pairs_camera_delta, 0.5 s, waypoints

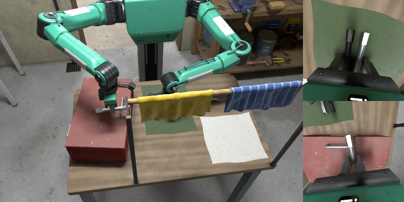R -166 32 1137, 0 65 76, 14 76 -64, 20. L 87 47 1355, 1 64 77, -14 -76 64, 67. Base. Camera 1091, 0 -64 -77

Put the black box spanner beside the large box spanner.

R: position x=+0 y=+0 z=+0 rotation rx=+0.1 ry=+0.0 rz=+0.0 grip=-6 | L: position x=-1 y=-4 z=+3 rotation rx=-0.2 ry=+0.1 rz=+0.0 grip=-6 | base forward=+0 left=+0 turn_left=+0.0
